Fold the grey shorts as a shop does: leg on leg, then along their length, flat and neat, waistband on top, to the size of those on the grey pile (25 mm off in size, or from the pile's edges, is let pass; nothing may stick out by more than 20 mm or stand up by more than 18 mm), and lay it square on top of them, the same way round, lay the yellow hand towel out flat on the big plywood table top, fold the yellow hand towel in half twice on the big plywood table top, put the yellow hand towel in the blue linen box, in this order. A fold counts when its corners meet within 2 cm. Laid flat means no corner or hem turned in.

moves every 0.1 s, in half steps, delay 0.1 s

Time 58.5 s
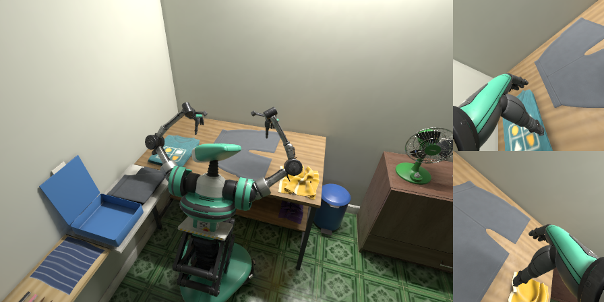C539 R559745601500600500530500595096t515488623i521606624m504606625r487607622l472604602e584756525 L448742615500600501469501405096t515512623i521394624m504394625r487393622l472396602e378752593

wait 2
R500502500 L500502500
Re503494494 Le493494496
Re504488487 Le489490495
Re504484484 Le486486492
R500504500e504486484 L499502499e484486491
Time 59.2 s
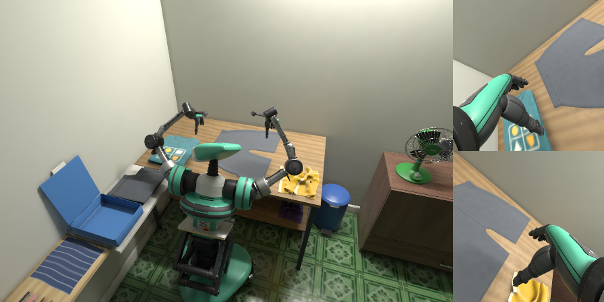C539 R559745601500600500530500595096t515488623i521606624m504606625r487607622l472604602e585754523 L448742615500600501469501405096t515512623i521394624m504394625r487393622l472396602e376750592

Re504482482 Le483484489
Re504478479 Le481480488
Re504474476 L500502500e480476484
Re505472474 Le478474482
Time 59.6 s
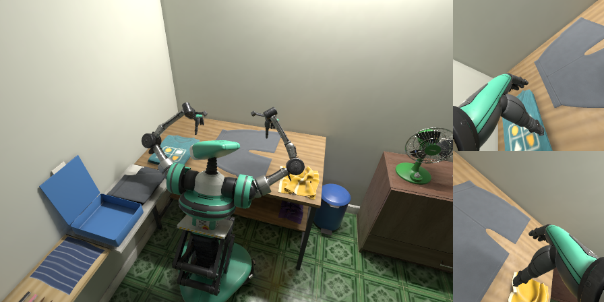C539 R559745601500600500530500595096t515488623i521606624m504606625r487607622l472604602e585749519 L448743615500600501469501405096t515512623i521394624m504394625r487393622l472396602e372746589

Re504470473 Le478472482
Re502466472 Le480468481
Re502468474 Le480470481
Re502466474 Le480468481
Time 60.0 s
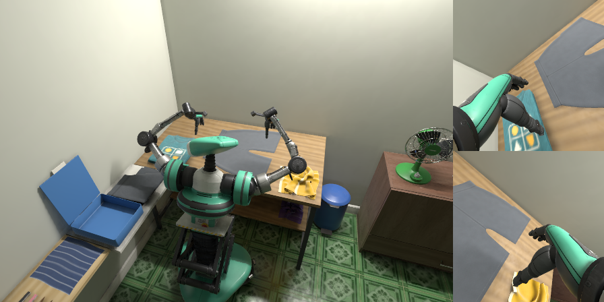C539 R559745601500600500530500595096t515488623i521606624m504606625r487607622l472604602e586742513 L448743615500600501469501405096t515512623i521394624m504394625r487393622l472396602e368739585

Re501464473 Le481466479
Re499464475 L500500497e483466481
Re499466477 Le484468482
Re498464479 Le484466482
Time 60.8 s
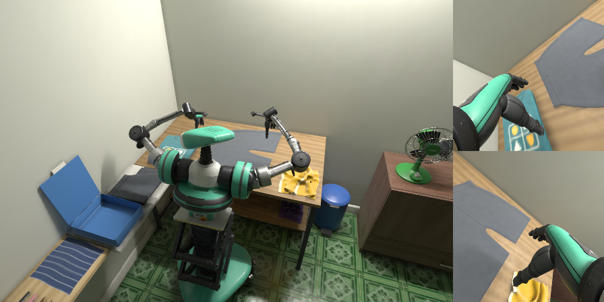C539 R559745601500600500530500595096t515488623i521606624m504606625r487607622l472604602e586726504 L448743615500600501469501405096t515512623i521394624m504394625r487393622l472396602e361725577

R500498500e498470487 Le491472489
Re497464486 Le491466486
R499498499e497460486 L500498497e490462485
Re498466487 Le491470486
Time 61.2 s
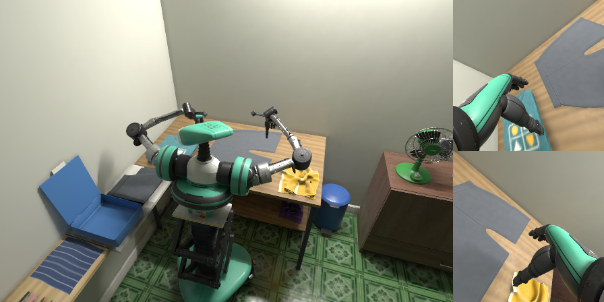C539 R559745601500600500530500595096t515488623i521606624m504606625r487607622l472604602e585719501 L448743615500600501469501405096t515512623i521394624m504394625r487393622l472396602e359718574

Re498474490 L499498499e495476490
R500500500e498482493 Le497484494
R500496500e500488494
Re499490499
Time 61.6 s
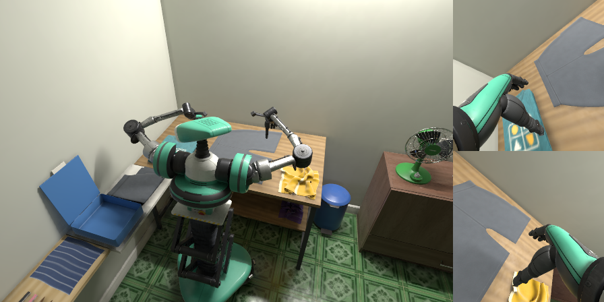C539 R559745601500600500530500595096t515488623i521606624m504606625r487607622l472604602e585715500 L448743615500600501469501405096t515512623i521394624m504394625r487393622l472396602e359714573

hold
hold
hold
hold
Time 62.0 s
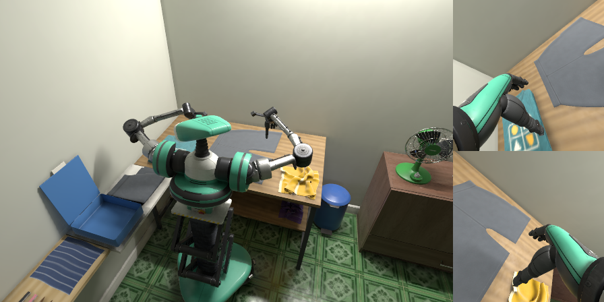C539 R559745601500600500530500595096t515488623i521606624m504606625r487607622l472604602e585714500 L448743615500600501469501405096t515512623i521394624m504394625r487393622l472396602e358713573

hold
hold
R497504494t500505501i500495501m500495500r500495500l500497502 L501504501t500495501i500505501m500505500r500505500l500503502
R494514489t500510501i500490501m500489500r500489500l500492504 L503514503t500490501i500510501m500511500r500511500l500508504
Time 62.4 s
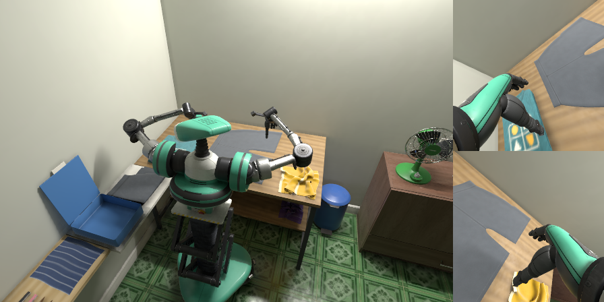C539 R559745601500600500530500595096t515489623i521604625m504605625r487605622l472604603e585714499 L448743615500600501469501405096t515511623i521396625m504395625r488394622l472396603e358713573

R491524480500502500500t500511501i500488501m500488500r500488500l500491504 L503526506t500489501i500512501m500512500r500512500l500509505
R488532475500504500500t500513500i500488500m500488500r500488500l501492504 L506534508500502500500t500487500i500512500m500512500r500512500l500508504
R484542468500504500500t500512500i500489500m500488500r500488500l501494503 L507544510t500488500i500511500m500512500r500512500l501507503
R482548464500504500500t500512500i500489500m500488500r500488500l500490502 L509550511500502500500t500488500i500511500m500512500r500512500l501509502
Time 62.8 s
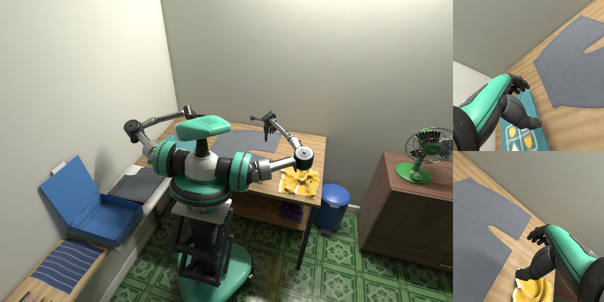C539 R556752595500600500532500595068t515505624i521588626m504589625r488589622l472593608e586717495 L449750617500600501468501405068t515495624i521412626m504411625r488411622l472407608e359716573

R481552459500504500500t500512500i500489500m500488500r500488500l500490502 L510554512500502500500t500488500i500511500m500512500r500512500l500512501e502510504
R481552459500504500500i500497500m500499500r500495500l500493500 L509554514500502500500i500503500m500501500r500505500l500507500
R481552459500504500500t500499500i500499500m500499500l500499500 L507554513500502500500t500501500i500501500m500501500l499500500
R481554459500504500500t500501500i500498500m500497500r500498500l500496500 L507556513500502500500t500499500i500502500m500503500r500502500l500503500
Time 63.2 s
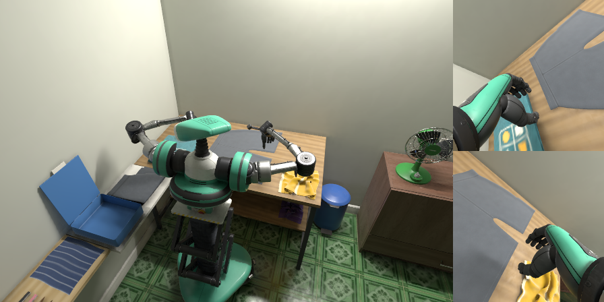C539 R552764587500600501535499594051t515515624i521580626m504582625r488579622l473583609e587721489 L451762620500600500467500406050t515485624i521420626m504418625r488420622l472417609e360718575

R481552459500504500500t500509499i500493499m500495499r500498500 L509556514501504499500t500491499i500507499m500505499
R481552462499504501500t500501500i500498500m500498500l500499500 L510554512t500499500i500502500m500502500l500501500
R481552462499506501500t500506500i500496500m500498500l500499500 L509554511500502500500t500494500i500504500m500502500l500501500
R481552459t500497500i500501500m500499500 L509554514500502500500t500503500i500499500m500500501
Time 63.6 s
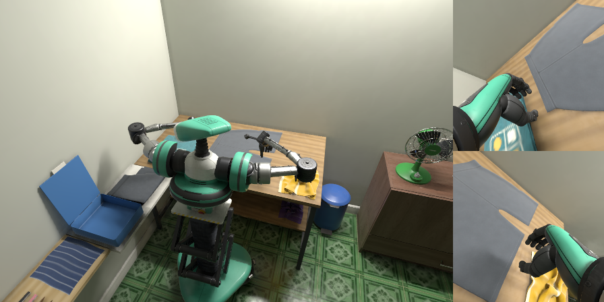C539 R548775579500600501538500592043t515519624i521576625m504577625r488578622l472581609e587725483 L453774623500600500465500406043t515481624i521424625m504423625r488423622l472419609e361722577

R481552459499504499500t500498500i500501500 L509556514i500499500e510510510
R482554461499504499500 L507556513501502499500
R484546468500504500500 L509554514501502499500
R492526482m500501500 L509552511500502500500
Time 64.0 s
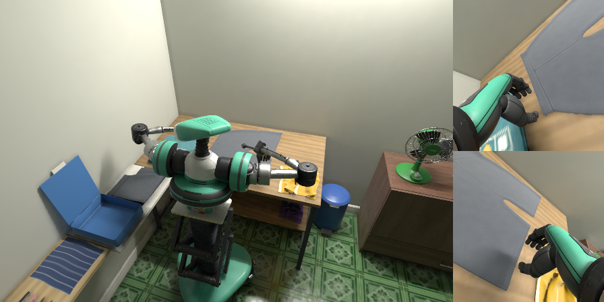C539 R545786570500600500541500591044t515517624i521577625m504576625r488578622l472580609e587728479 L455786626500600500463500407045t515483624i521423625m504423626r488423622l473421609e364726579

L504530507500502500500
R500500500 L500510503
hold
hold
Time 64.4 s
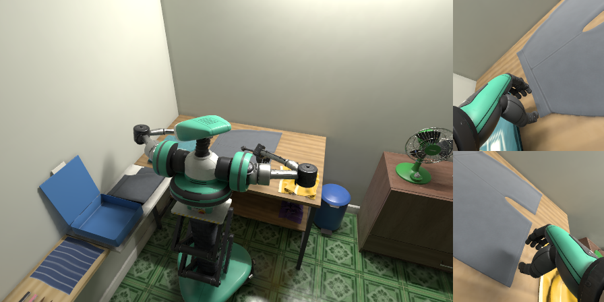C539 R545787570500600500541500591045t515517624i521577625m504577625r488578622l472580609e587728479 L456790627500600500462500407045t515483624i521423625m504423626r488423622l473421609e365727580

hold
hold
L501498501
R500498503 L502498504 B499500500
R502498504 L502498504 B498500500
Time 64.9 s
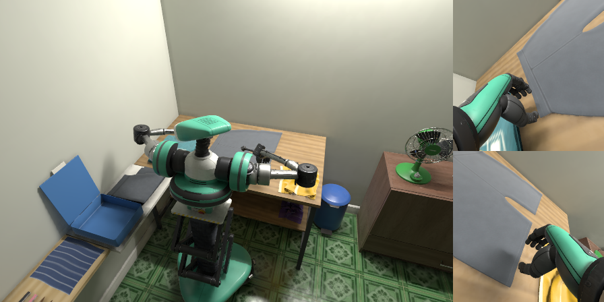C539 R545787570500600500541500591045t515517624i521577625m504577625r488578622l472580609e587728479 L456790627500600500462500407045t515483624i521423625m504423626r488423622l473421609e365727580

R503498506 L502498504 B496500500
R503500508 L503498508 B495500500
R503500511 L505500510 B494500500
R505498513 L505500513 B493500500
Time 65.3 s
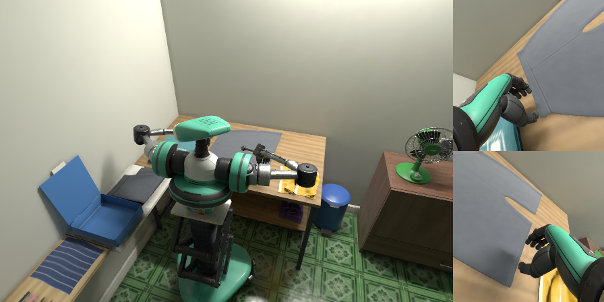C539 R545787570500600500541500591045t515517624i521577625m504577625r488578622l472580609e586728479 L456790627500600500462500407045t515483624i521423625m504423626r488423622l473421609e365727579

R505498515 L505500515 B492500500
R506498517 L505498518 B491500500
R506500517 L506498520 B490500500
R506500520e501492520 L506498520 B489500500
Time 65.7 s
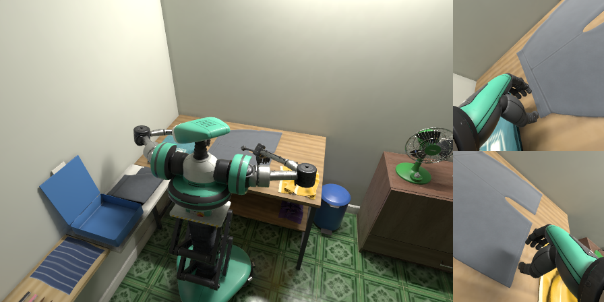C539 R545787570500600500541500591045t515517624i521577625m504577625r488578622l472580609e585728478 L456790627500600500462500407045t515483624i521423625m504423626r488423622l473421609e366727577

R506498522e501488523 L506500522 B488500500
R509498525 L508500524e516494509 B487500500
R509500525 L509500525 B486500500
R511498527 L509496528 B485500500
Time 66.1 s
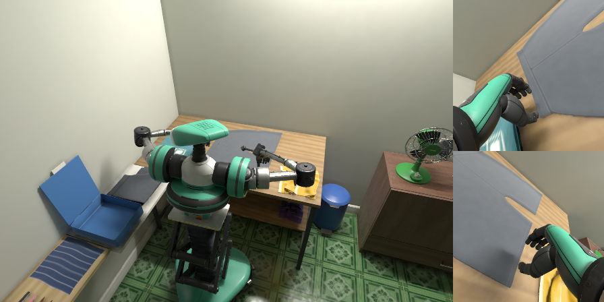C539 R545787570500600500541500591045t515517624i521577625m504577625r488578622l472580609e584726477 L456790628500600500462500407045t515483624i521423625m504423626r488423622l473421609e368726573

R509498528 L509500528 B485500500
R509498528 L509498528 B484500500
R509500531 L509500531 B484500500
R512500531 L509500531 B483500500
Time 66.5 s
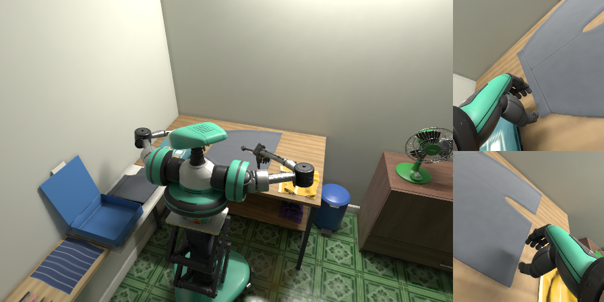C539 R545787570500600500541500591045t515517624i521577625m504577625r488578622l472580609e581725476 L456790627500600500462500407045t515483624i521423625m504423626r488423622l473421609e370727569

R512498531 L511498532 B483500500
R511498532 L511498532 B483500500
R511498532 L511498532 B483500500
R511500532 L511500532 B482500500
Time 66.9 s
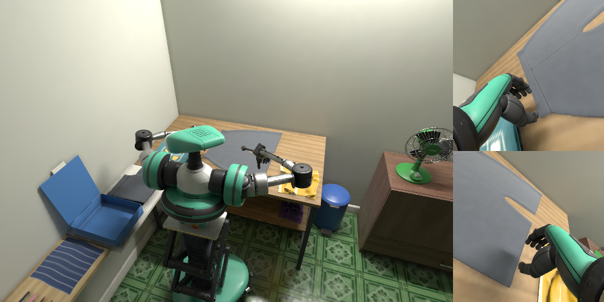C539 R545787570500600500541500591045t515517624i521577625m504577625r488578622l472580609e579724474 L456790627500600500462500407045t515483624i521423625m504423626r488423622l473421609e372728564

R511500532 L511500532e524496509 B482500500
R509498531 L509498531 B483500500
R512498531 L511498532 B483500500
R512500531 L511500532 B483500500
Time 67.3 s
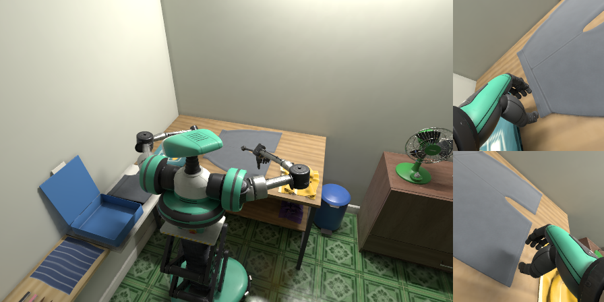C539 R545787570500600500541500591045t515517624i521577625m504577625r488578622l472580609e575724472 L456790627500600500462500407045t515483624i521423625m504423626r488423622l473421609e375727559

R511500532 L509500531 B484500500
R511498529 L511498529 B484500500
R509500528 L511500529 B484500500
R509500525e492490523 L509500528 B485500500
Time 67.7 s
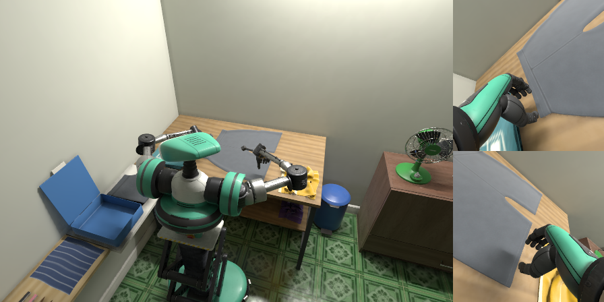C539 R545787570500600500541500591045t515517624i521577625m504577625r488578622l472580609e572724470 L456790627500600500462500407045t515483624i521423625m504423626r488423622l473421609e379729554

R508498527e492492523 L509498525 B486500500
R509498525 L506500525 B487500499
R508502524 L506502522 B488500500
R509498522 L509498522 B488500500
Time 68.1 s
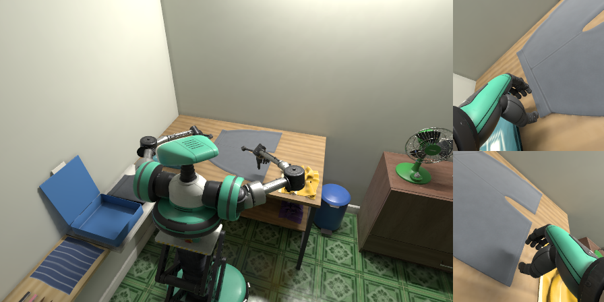C539 R545787570500600500541500591045t515517624i521577625m504577625r488578622l472580609e569723470 L456790627500600500462500407045t515483624i521423625m504423626r488423622l473421609e381729551

R506498520 L508498521 B489500500
R506498517 L506498517 B490500500
R505500515 L503498517 B491500500
R505500515 L505502515 B492500500
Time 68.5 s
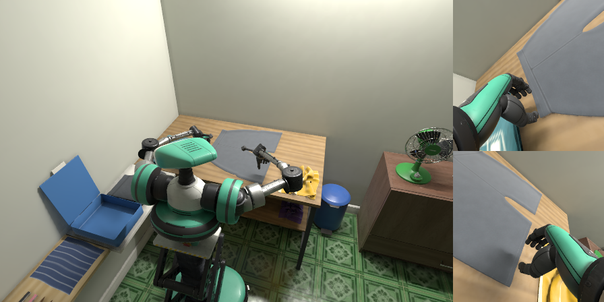C539 R545787570500600500541500591045t515517624i521577625m504577625r488578622l472580609e566723468 L456790627500600500462500407045t515483624i521423625m504423626r488423622l473421609e385730546

R505498513 L505500513 B494500500
R505500510 L503500508 B495500500
R502500507 L503500506 B496500500
R502500504 L500500506 B497500500
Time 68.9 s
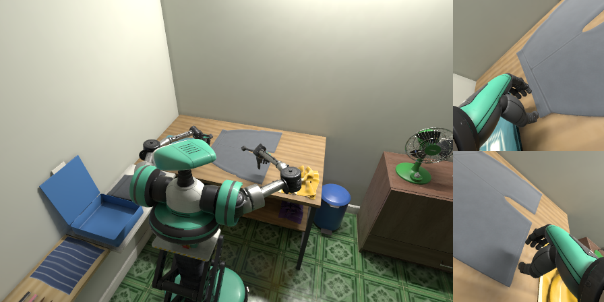C539 R545787570500600500541500591045t515517624i521577625m504577625r488578622l472580609e565723468 L456790627500600500462500407045t515483624i521423625m504423626r488423622l473421609e387731544

hold
R501500501
hold
hold
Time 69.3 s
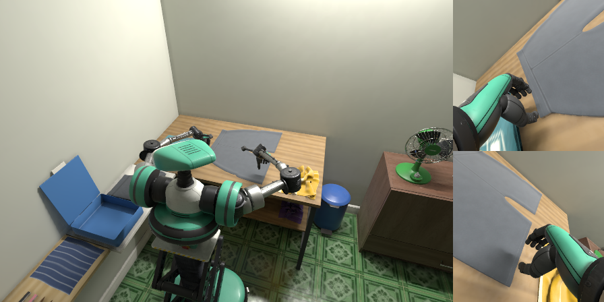C539 R545787570500600500541500591045t515517624i521577625m504577625r488578622l472580609e564723467 L456790627500600500462500407045t515483624i521423625m504423626r488423622l473421609e387731544

L500498500
hold
hold
hold
R498508496 L500506500
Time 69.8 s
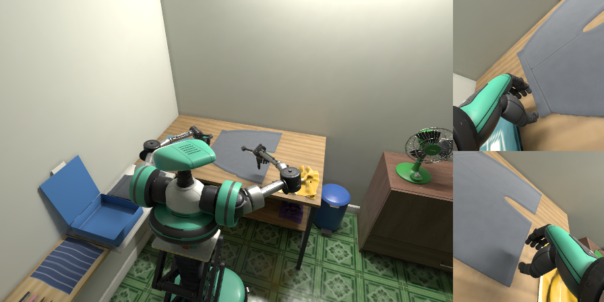C539 R545787570500600500541500591045t515517624i521577625m504577625r488578622l472580609e564723467 L456790627500600500462500407045t515483624i521423625m504423626r488423622l473421609e387731544

R497518492 L501514499
R495530485500502500500 L503526500
R492538482 L503532500
R492546479500502500500 L503536500500502500500
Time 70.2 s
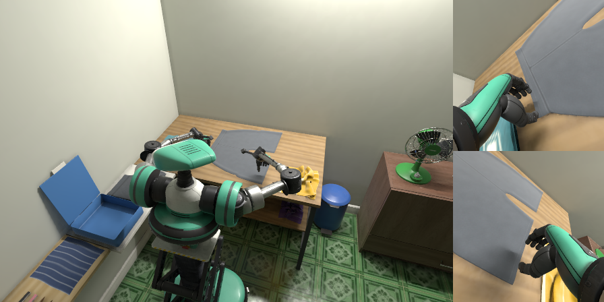C539 R544793567500600500542500591045t515517624i521577625m504577625r488578622l472580609e565726466 L457795627500600500462500407045t515483624i521423625m504423626r488423622l473421609e389734544

R491548478 L503540500
R491546478500502500500 L504538501
R492542479 L504536498
R494532483500502500500 L503526500
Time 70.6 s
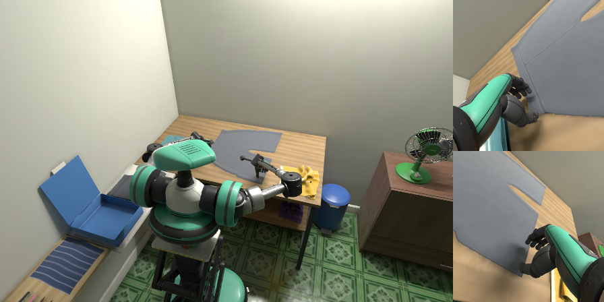C539 R542802563500600500543500590045t515517624i521577625m504577625r488578622l472580609e566729465 L457803628500600500462500408045t515483624i521423625m504423626r488423622l473421609e391737544

R495524487e500502500 L500520500
hold
R499502499
hold
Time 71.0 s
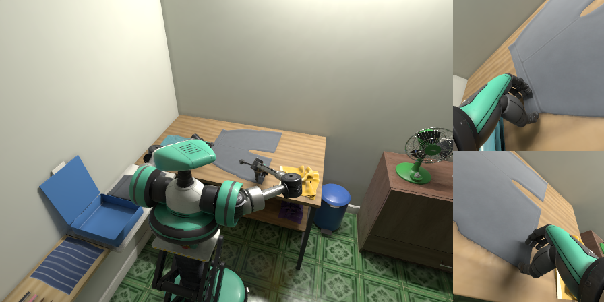C539 R542806561500600500544500590045t515517624i521577625m504577625r488578622l472580609e566730465 L458806628500600500462500408045t515483624i521423625m504423626r488423622l473421609e392739544

R500500500 L500500500
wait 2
R500500500 L501500499
R500506500 L501506499
R500512500 L500512497
R500516500 L499516499
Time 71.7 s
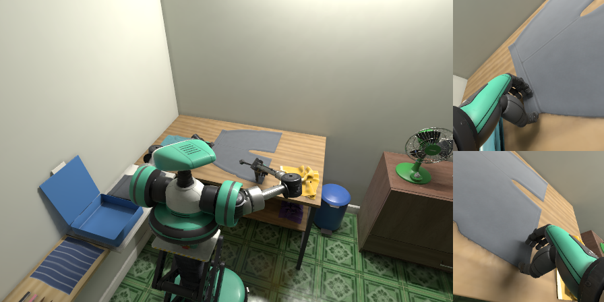C539 R542807561500600500543500590045t515517624i521577625m504577625r488578622l472580609e566730465 L458807627500600500461500408045t515483624i521423625m504423626r488423622l473421609e392740543

R500518500 L499518499
R500518497 L500518500500502500500
R500516497 L499518499
R500512500 L499514499m500499500
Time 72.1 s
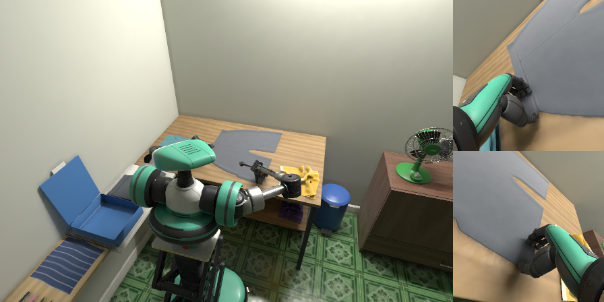C539 R542811561500600500543500590045t515517624i521577625m504577625r488578622l472580609e565732466 L458809628500600501461501408044t515483624i521424625m504424625r488423622l473421609e393741543

R501512501 L499512499
R501510501497500500500 L499510499i500499500
Rm500500501 Li500498500
hold
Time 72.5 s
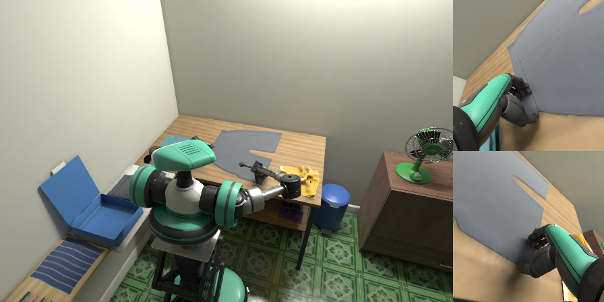C539 R542811561501600501543499590045t515517624i521576625m504577625r488578622l472580609e565732466 L458809627501600501461501408045t515483624i521424625m504423625r488423622l473421609e393741543

R500508500 L499508499
Lm500500501
Ri500502500m500501501
Li501499501
hold
Rt500503500i500499501m500498501r500497500l500498500 Lt500498500i500501500m500502500r500503500l500503500
Rt500505500i500496500m500495500r500495500l500496500 Lt500495500i500505500m500505500r500505500l500505500
Ri500496500r500495500l500496500 L500508500r500505500l500505500
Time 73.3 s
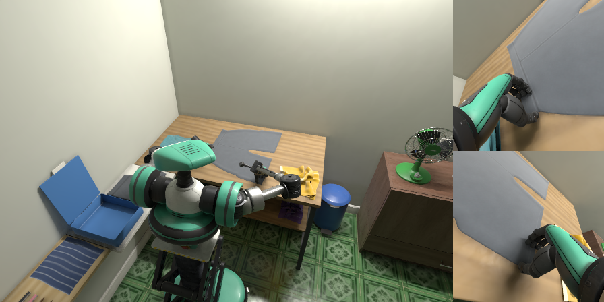C539 R542811562501600501543499590041t515519624i521575625m504575625r488575622l472578609e565732466 L458809627501600501461501408042t515481624i521424625m504424625r488425622l473423609e393741543

R500508497t500504500i500495500m500495500r500495500l500496500 Lt500496500i500505500m500505500r500505500l500505500
Rt500504500m500495500r500495500l500496500 Lt500496500i500505500m500505500r500505500l500505500
Rt500504500i500495500m500495500r500495500l500496500 Li500505500m500505500r500505500l500505500
Rt500504500i500495500m500495500r500495500l500495500 Lt500496500i500505500m500505500r500505500l500505500
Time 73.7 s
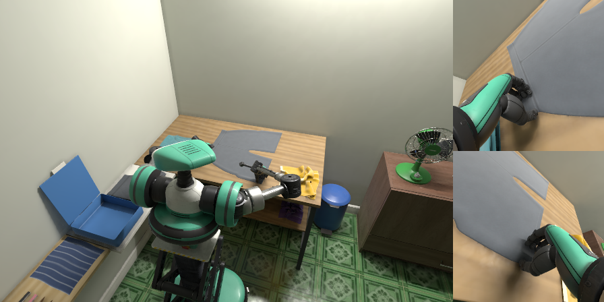C539 R542811562501600501543499590032t515523624i521571625m504570625r488569622l472572609e565732466 L458809628501600501461501408033t515477624i521429626m504429625r488432622l473430609e393741543

Rt500504500i500495500m500495500r500495500l500495500 Lt500496500i500506500m500505500r500505500l500505500
Rt500504500i500495500m500495500r500495500l500495500 Lt500496500i500506500m500505500r500505500l500505500
Rt500505500i500494500m500495500r500495500l500494500 Lt500496500i500506500m500505500r500505500l500505500
Rt500505500i500494500m500495500r500495500l500494500 L497508497t500496500i500507500m500505500r500505500l500505500
